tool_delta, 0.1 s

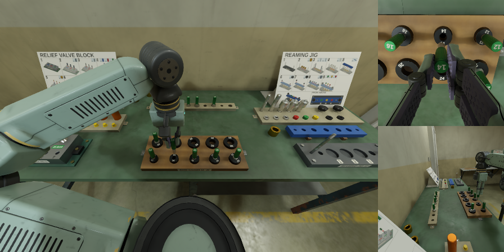R -55 340 261, 0 100 1, -100 0 0, 15. Base. Head 0 46. Camera 475, 0 72 69, 100 0 0

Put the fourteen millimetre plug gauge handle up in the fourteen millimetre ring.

R506504513500501500492 B500500500
